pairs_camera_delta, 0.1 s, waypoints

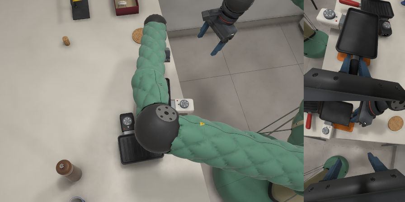R 208 -215 991, -31 51 80, -48 -81 33, 79. L 16 -94 1089, 2 89 45, -100 3 -2, 22. Camera 1017, 4 -40 -92

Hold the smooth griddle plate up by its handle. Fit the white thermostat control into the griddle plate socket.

R: position x=-1 y=+1 z=-1 rotation rx=+0.1 ry=+0.1 rz=+0.0 | L: position x=+0 y=+0 z=-2 rotation rx=-0.5 ry=+0.3 rz=-0.2 grip=-22
